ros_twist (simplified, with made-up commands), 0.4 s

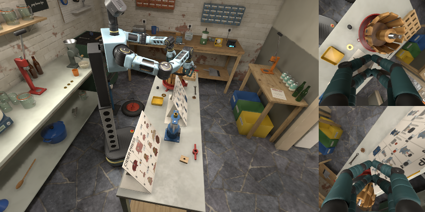R 617 -179 335, 25 5 -97, -93 -25 -25, 0, tips 19 -6 130, 19 7 131, -19 7 130, -19 -6 131. L 556 49 334, 24 8 -97, 93 26 25, 0, tips 19 5 130, 19 -8 130, -19 -7 130, -19 6 131. Base. Camera -45 -1231 1022, 28 70 -66, 95 -32 6

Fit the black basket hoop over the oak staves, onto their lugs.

right_twist: {linear: {x: -0.001, y: 0.000, z: 0.001}, angular: {x: 0.00, y: 0.00, z: 0.00}}
right_gripper: {position: 0.000}
right_thumb: {thumb_x: 0.000, thumb_y: 0.000, thumb_z: 0.000}
right_index: {index_x: 0.000, index_y: 0.000, index_z: 0.000}
right_middle: {middle_x: 0.000, middle_y: 0.000, middle_z: 0.000}
right_ring: {ring_x: 0.000, ring_y: 0.000, ring_z: 0.000}
left_twist: {linear: {x: -0.001, y: 0.000, z: 0.000}, angular: {x: 0.00, y: 0.00, z: 0.00}}
left_gripper: {position: 0.000}
left_thumb: {thumb_x: 0.000, thumb_y: 0.000, thumb_z: 0.000}
left_index: {index_x: 0.000, index_y: 0.000, index_z: 0.000}
left_middle: {middle_x: 0.000, middle_y: 0.000, middle_z: 0.000}
left_ring: {ring_x: 0.000, ring_y: 0.000, ring_z: 0.000}
cmd_vel: {linear: {x: 0.054, y: 0.077}, angular: {z: -0.001}}
